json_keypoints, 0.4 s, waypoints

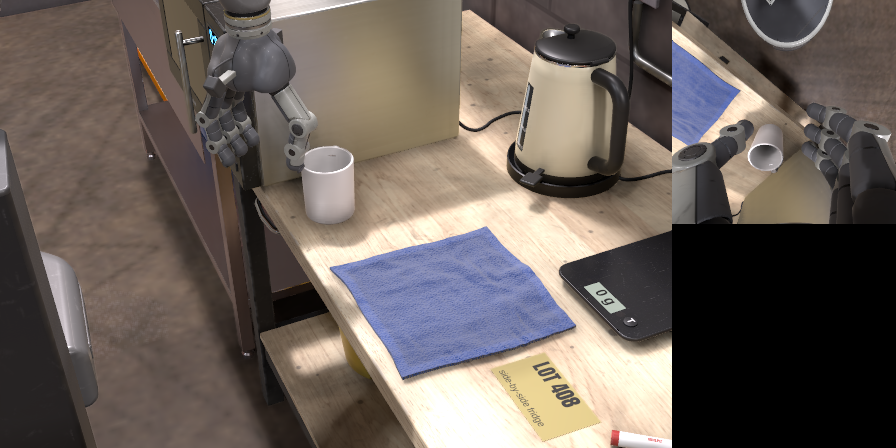R 348 -381 1066, 0 0 -100, 74 67 0, 69, tips 0 -54 176, 30 38 178, 0 38 178, -30 38 178. Camera -773 -164 1729, 79 -22 -58, -31 -95 -5
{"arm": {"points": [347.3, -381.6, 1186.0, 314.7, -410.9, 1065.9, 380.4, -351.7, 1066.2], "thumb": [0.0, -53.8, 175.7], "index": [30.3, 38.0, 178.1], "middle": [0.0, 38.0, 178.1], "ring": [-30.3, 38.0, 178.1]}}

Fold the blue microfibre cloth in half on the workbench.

{"arm": {"points": [320.5, -413.9, 1180.2, 292.9, -427.0, 1060.0, 349.4, -400.3, 1060.4], "thumb": [0.0, -35.4, 175.8], "index": [30.3, 29.3, 178.1], "middle": [0.0, 29.3, 178.1], "ring": [-30.3, 29.3, 178.1]}}
